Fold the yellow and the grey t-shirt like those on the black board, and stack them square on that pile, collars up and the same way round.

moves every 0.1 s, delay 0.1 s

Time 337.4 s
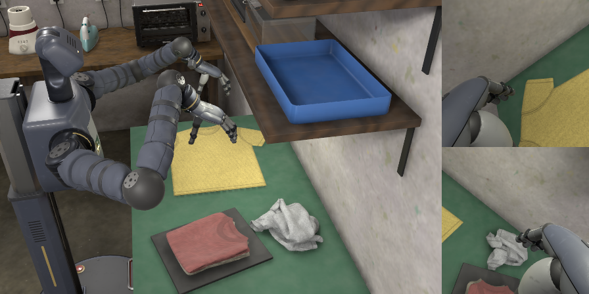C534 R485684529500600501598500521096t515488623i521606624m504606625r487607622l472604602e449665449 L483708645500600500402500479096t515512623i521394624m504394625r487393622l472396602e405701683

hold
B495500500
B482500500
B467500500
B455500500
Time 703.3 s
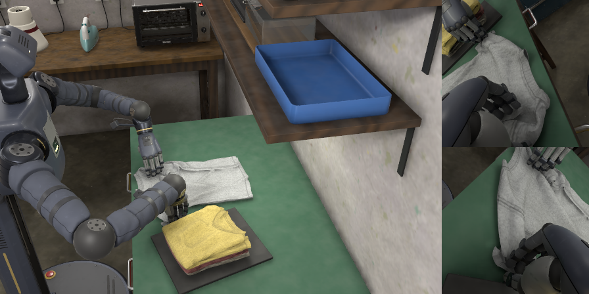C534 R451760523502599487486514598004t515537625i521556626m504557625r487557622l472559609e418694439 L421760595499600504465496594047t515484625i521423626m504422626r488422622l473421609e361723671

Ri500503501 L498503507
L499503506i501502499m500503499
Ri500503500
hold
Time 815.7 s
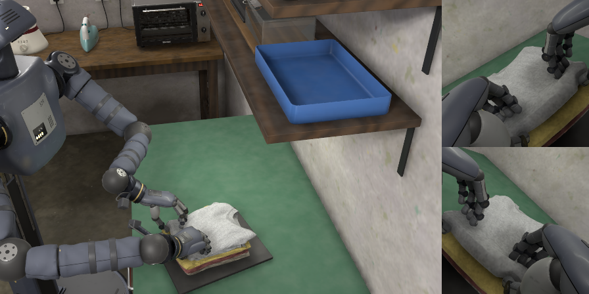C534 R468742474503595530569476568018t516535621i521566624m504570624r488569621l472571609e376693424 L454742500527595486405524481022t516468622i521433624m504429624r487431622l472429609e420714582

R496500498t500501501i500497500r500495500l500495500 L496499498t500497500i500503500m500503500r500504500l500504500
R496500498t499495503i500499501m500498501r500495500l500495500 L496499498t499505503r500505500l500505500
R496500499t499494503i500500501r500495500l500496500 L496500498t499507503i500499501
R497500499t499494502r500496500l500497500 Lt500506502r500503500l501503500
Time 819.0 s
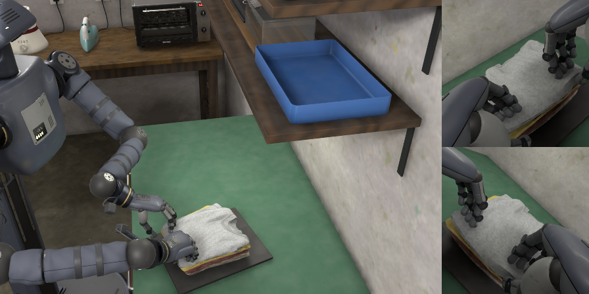C534 R461742470503595530569476568018t515530624i521563625m504564625r488558622l473561609e369692420 L446743495527595486405524481034t515478624i521429625m504428626r487428622l473426610e416716577

L496500498e505494498
L496500498e504494498
L497500499e504494498
Le504495499
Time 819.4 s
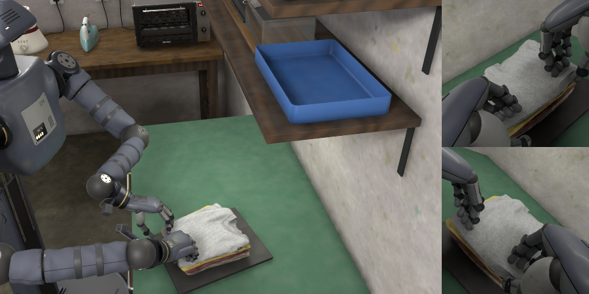C534 R461742470503595530569476568018t515530624i521563625m504564625r488558622l473561609e369692420 L445743494527595486405524481034t515478624i521429625m504428625r487428622l473426610e419713576

L499500500
hold
hold
R500496500 L500495500t500497500i500503500m500503500r500503500l500501500e504495499
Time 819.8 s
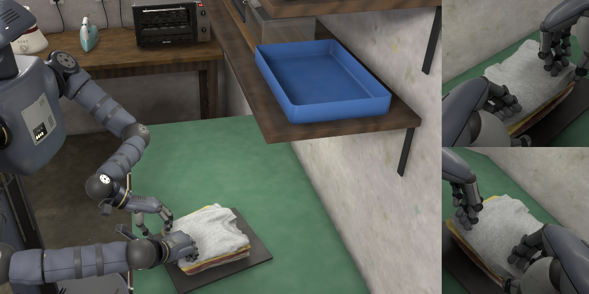C534 R461742470503595530569476568018t515530624i521563625m504564625r488558622l473561609e369692420 L444743494527595486405524481034t515478624i521429625m504428625r487428622l473426610e420712576

R500491500r500501500l500501500 L501490500t500495500i500505500m500505500r500505500l500504500e508490499
R501486500t500499500i500501501r500504500l500504500 L502486501t500495500i500505500m500505500r500505500e511485499
R502482501m500501500r500506500l500506500 L502483502t500496500i500504500m500504500r500504500l500504500e514481499
R503482502t500499500i500501500r500506500l500505500 L504482503t500493499i500504499m500502499r500506500l500507500e514480500
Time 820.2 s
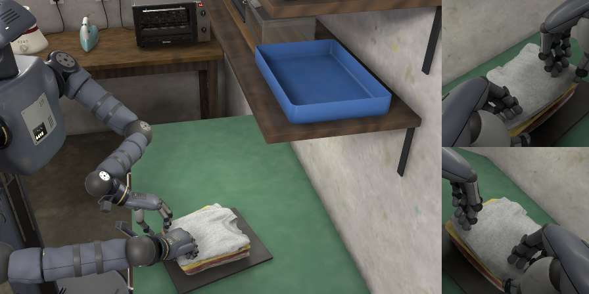C534 R461739470503595530569476568018t515530624i521563625m504564625r488559622l473562609e369690419 L445739494527595486405524481026t515474624i521433626m504433626r487432622l473429610e423708575

R504483502500501501500l500503500 L506483503500500501500t500498500i500501500m500501500r500501500l500503500e511485502
R506484503 L509484504t500494498i500504499m500503499e508490504
R509485505499500501500 L512485506500500501500t500502500i500499500m500499500e507492507
R511486506 L514485507499500501500t500502501m500500501
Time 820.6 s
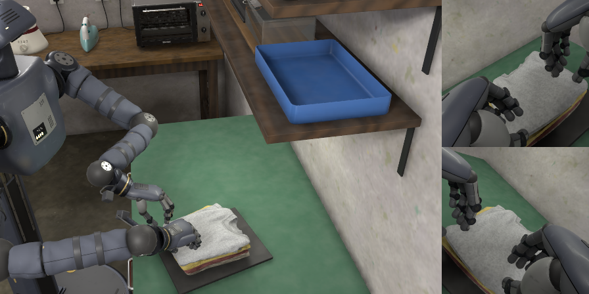C534 R463731471503595530570477568020t515530624i521564625m504565625r488565622l473567609e371687419 L447732496526596486405523481018t515469624i521436625m504435625r487435622l472434610e428701576

R512487507 L515486508499500501500m500499501
R512488507499500501500 L516487508
R513488506499500501500 L517488508499500501500
R513491506500500502500 L516490508
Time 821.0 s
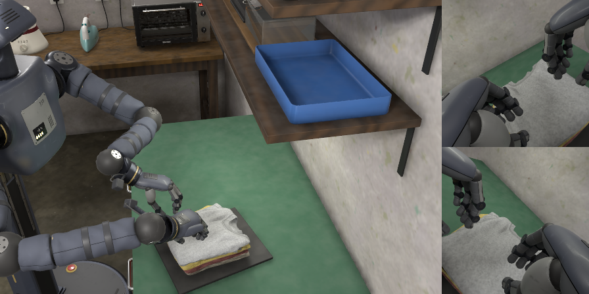C534 R468725474502596529570479568020t515530624i521564625m504565625r488565622l473567609e376685421 L454725499525596485404522481021t515471625i521435625m504435626r487435622l472433610e430698580

R514492507 L516492509500500501500
R514492508499500501500 L515492508499500502500
R514493508499500501500 L516493508
R515494508499500501500 L516493508499500501500
